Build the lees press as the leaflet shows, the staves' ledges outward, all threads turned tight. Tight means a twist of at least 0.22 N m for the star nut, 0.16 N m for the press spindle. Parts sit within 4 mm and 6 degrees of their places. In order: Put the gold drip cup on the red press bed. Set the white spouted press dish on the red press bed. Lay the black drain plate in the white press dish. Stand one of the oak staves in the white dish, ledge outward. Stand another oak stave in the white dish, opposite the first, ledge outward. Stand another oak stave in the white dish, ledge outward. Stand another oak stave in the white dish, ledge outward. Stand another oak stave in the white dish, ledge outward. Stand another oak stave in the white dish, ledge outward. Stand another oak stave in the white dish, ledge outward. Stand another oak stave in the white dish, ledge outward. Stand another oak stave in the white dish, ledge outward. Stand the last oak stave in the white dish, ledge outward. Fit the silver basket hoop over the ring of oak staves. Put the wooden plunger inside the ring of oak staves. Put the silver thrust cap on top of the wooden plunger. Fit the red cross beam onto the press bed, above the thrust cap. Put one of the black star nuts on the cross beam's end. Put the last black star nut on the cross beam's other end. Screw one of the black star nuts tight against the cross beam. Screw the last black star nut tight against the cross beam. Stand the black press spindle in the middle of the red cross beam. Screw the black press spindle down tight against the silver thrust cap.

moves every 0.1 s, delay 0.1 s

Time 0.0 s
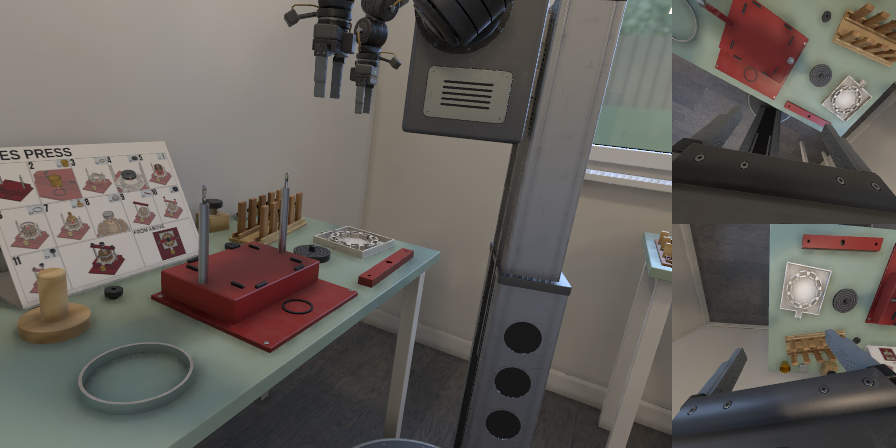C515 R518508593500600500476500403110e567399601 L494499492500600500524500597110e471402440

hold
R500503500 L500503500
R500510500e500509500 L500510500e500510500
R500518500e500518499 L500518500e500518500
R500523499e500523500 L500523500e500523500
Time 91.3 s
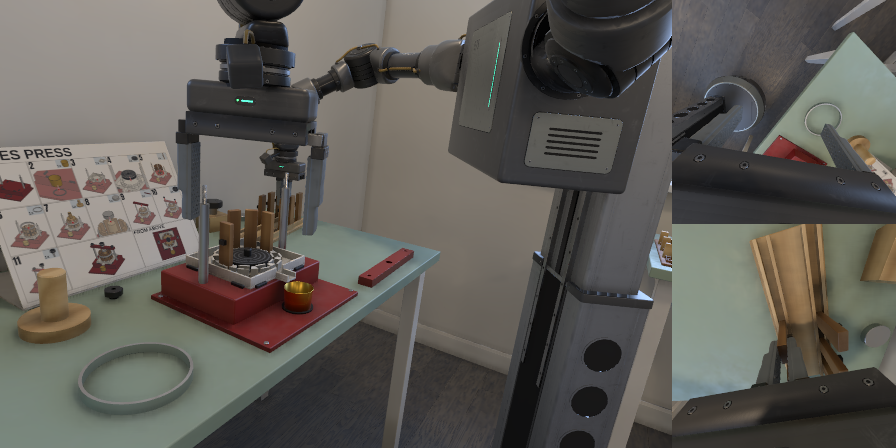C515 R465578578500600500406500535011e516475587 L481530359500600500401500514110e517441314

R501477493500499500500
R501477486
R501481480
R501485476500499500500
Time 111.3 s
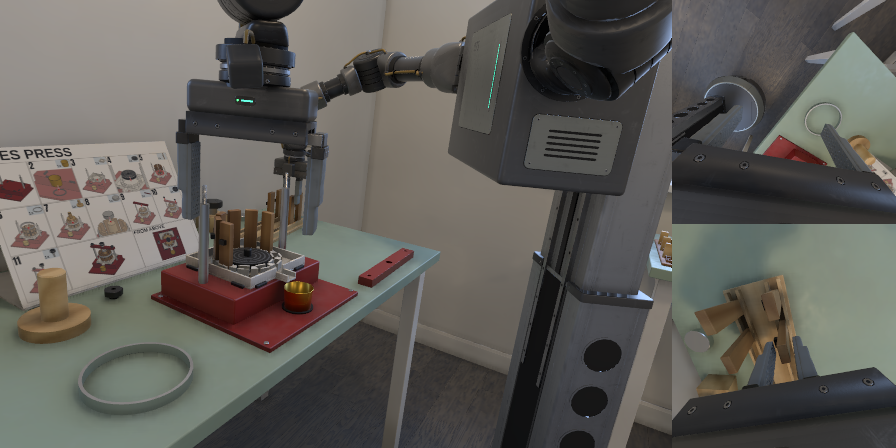C515 R471579591500600500594500465025e523478592 L481530359500600500401500514110e517441314

hold
R501500500500500500475
hold
hold
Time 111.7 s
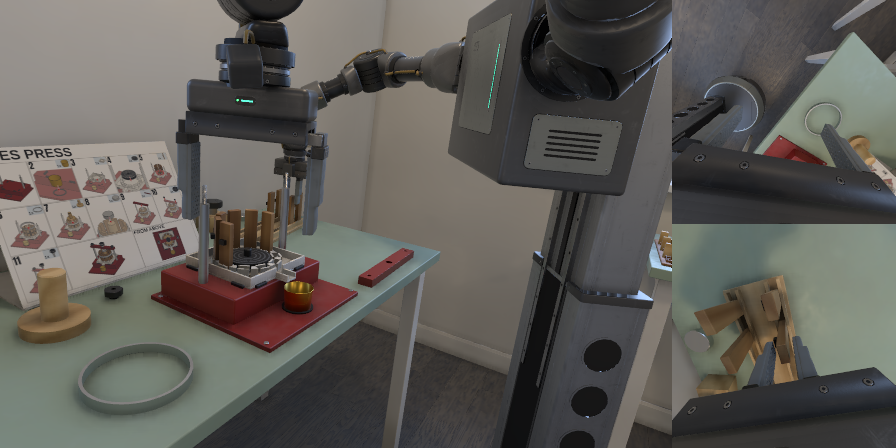C515 R471579591500600500594500465021e523477592 L481530359500600500401500514110e517441314

hold
hold
hold
R500496500
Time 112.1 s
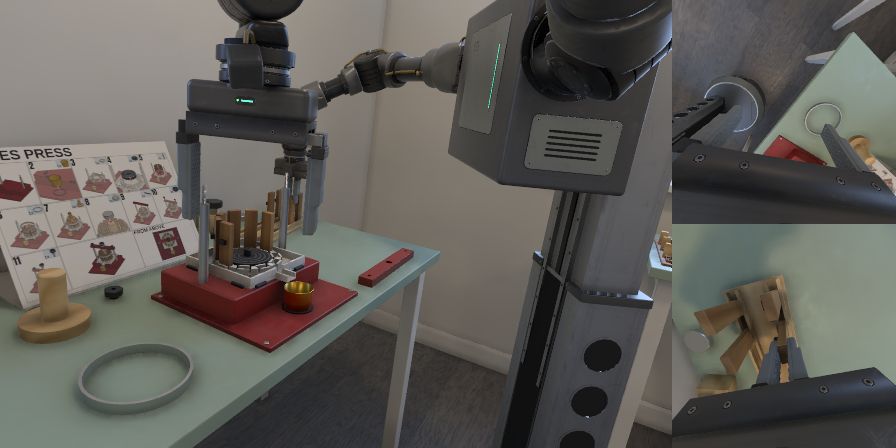C515 R471579591500600500594500465011e523477592 L481530359500600500401500514110e517441314

R500489500
R499482498500499500500
R499477493500497500500
R499475487500494500500
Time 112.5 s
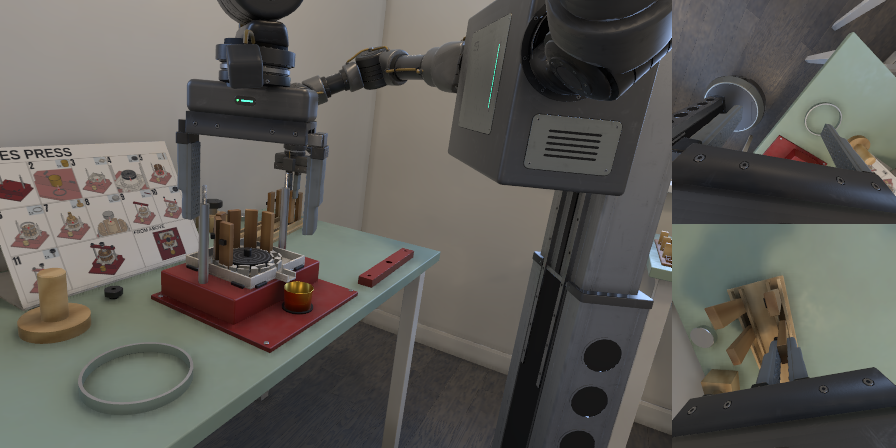C515 R471575591500600500594500465011e524475593 L481530359500600500401500514110e517441314

R499478481500491500500e500484499
R498482477500490500500
R498484476500489499500
R497483472500487499500
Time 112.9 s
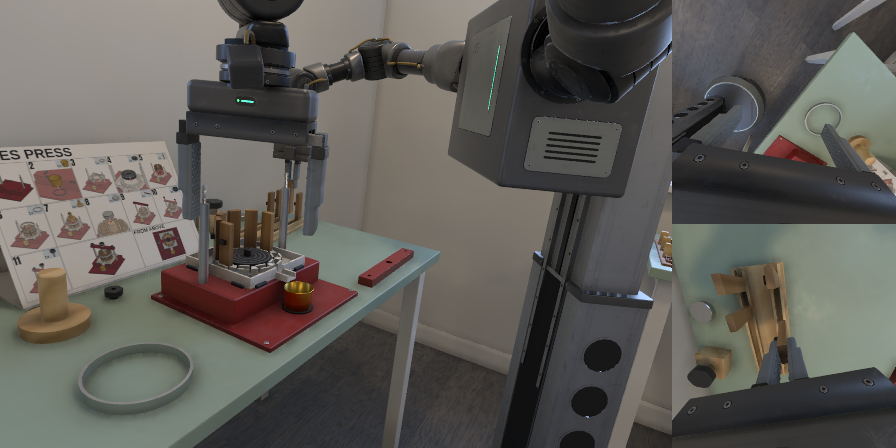C515 R470566583499600500597501476011e525469593 L481530359500600500401500514110e517441314

R497481467499485500500
R496476460499482500500
R495472452500478500500
R495469447500475500500
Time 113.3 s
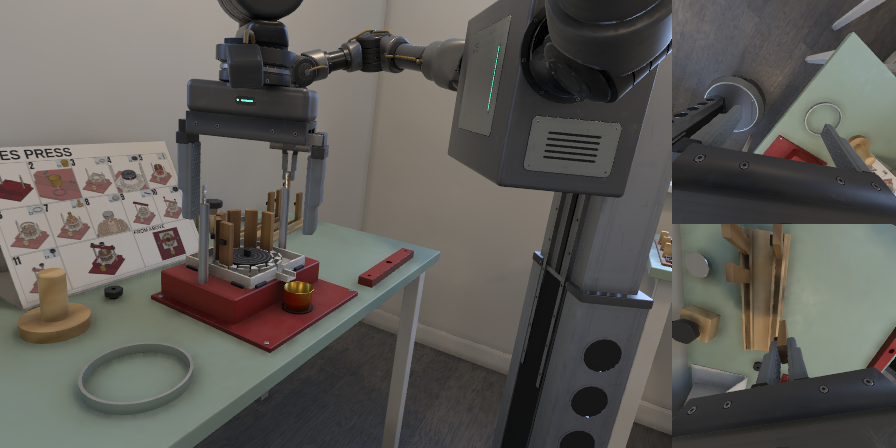C515 R469556567500600500600500503011e522465591 L481530359500600500401500514110e517441314

R495469445500474499500e478477479
R494469445500475499500e476472474
R494469446500475500500e477468470
R495471446499475500500e479470468
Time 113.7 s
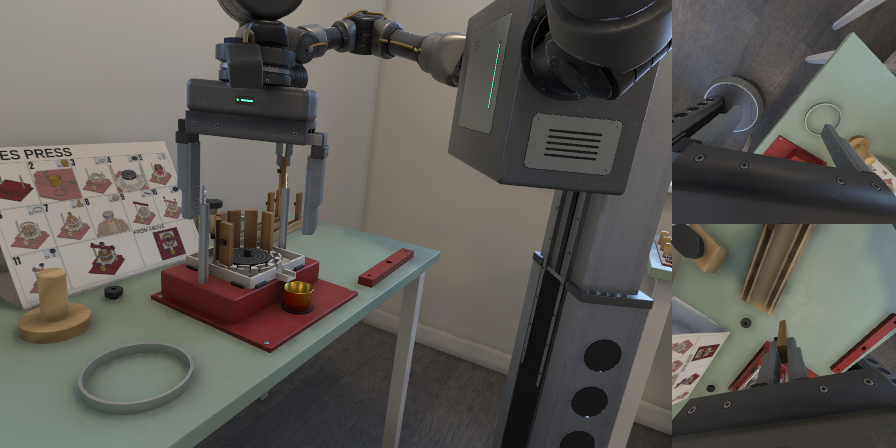C515 R467543543500600500592500539011e513455581 L481530359500600500401500514110e517441314

R495473443499474499500e478474465
R495480441500474499500e475481461
R494487439500475500500e475486459
R493493439499475500500e475490455
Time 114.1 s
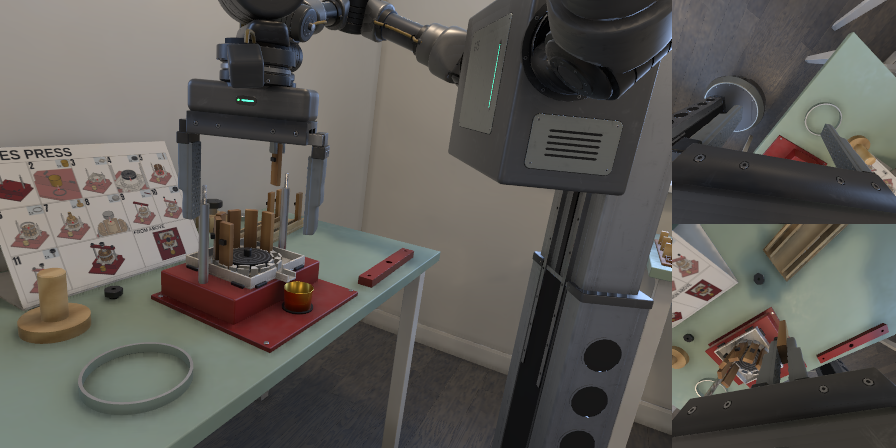C515 R466533522500600500574500568011e503444566 L481530359500600500401500514110e517441314

R494497438499475500500
R494499438500475500500
R494500437500475500500
R494500439499475500500
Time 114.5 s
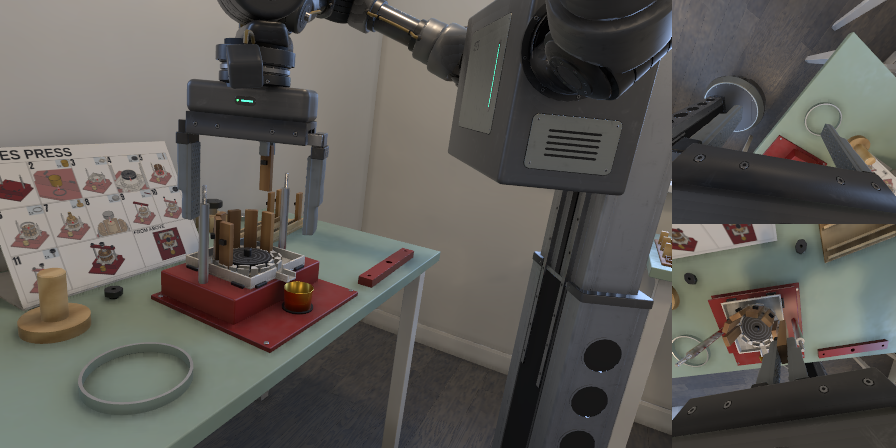C515 R464531492500600500539499592011e493441545 L481530359500600500401500514110e517441314

R494500441499476500500e488497447
R495505445500478500500
R495513451500480501500
R496525460499484501500
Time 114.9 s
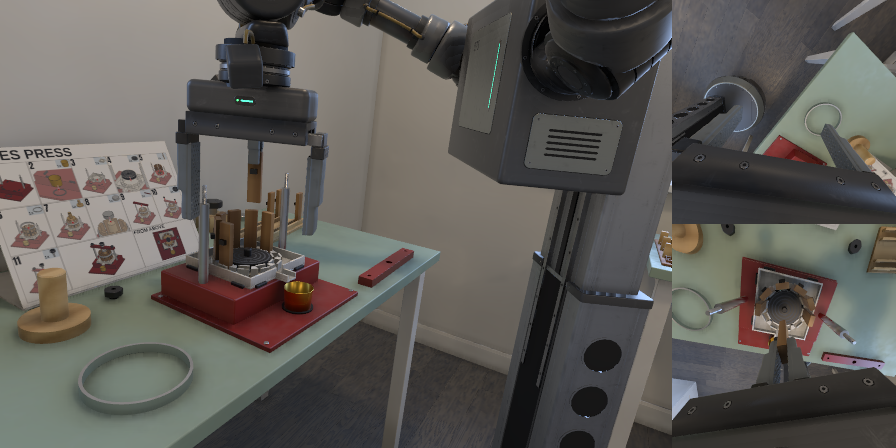C515 R462533468501600501506499600011e488440522 L481530359500600500401500514110e517441314

R497537473499489500500
R498544486499494500500
R499546495
R500539500
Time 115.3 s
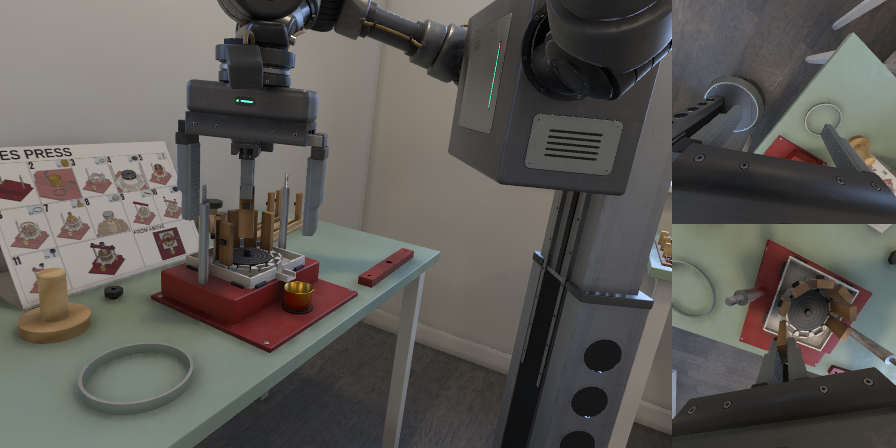C515 R461549457501600500491500600011e484451508 L481530359500600500401500514110e517441314

R501528501
R500514500
hold
hold
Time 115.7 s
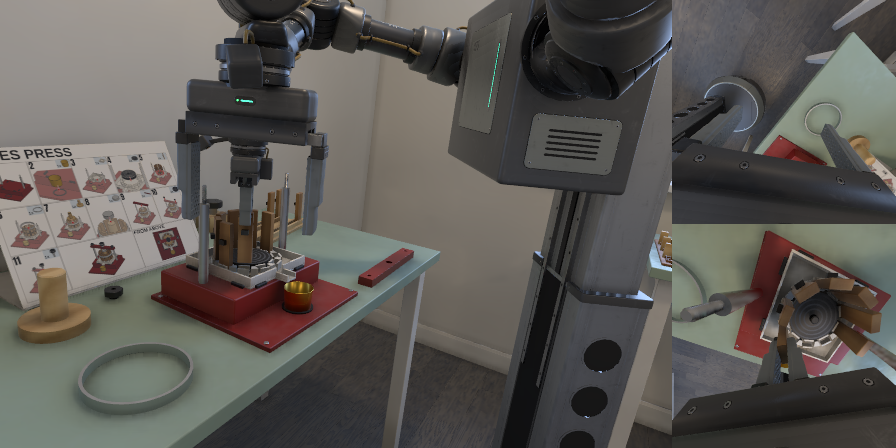C515 R461559457501600499492501600011e482460507 L481530359500600500401500514110e517441314

hold
R500500501
hold
hold
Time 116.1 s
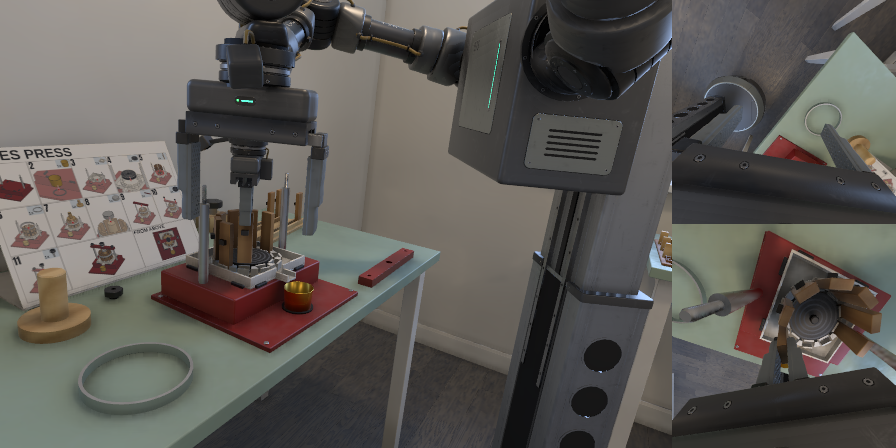C515 R461559457500600499492501600011e482460507 L481530359500600500401500514110e517441314

hold
R500502500501499501500
R500504500
R500505500
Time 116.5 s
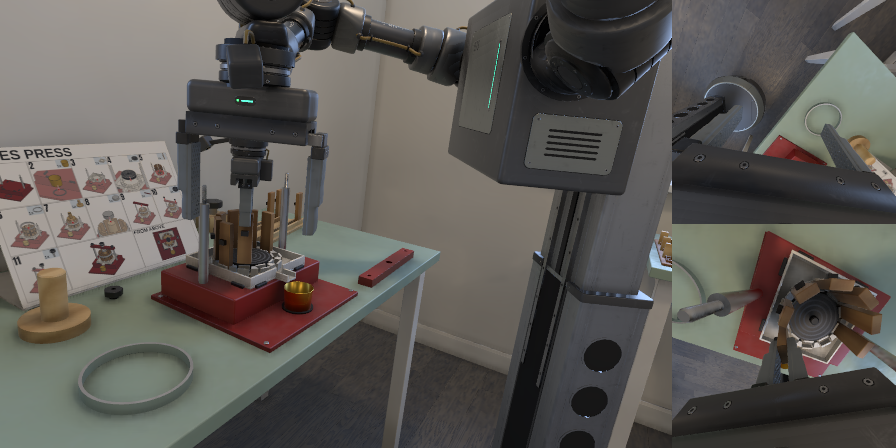C515 R461560457500600500491500600011e482460507 L481530359500600500401500514110e517441314

R500505500
R500507500
R500509500
R501510500
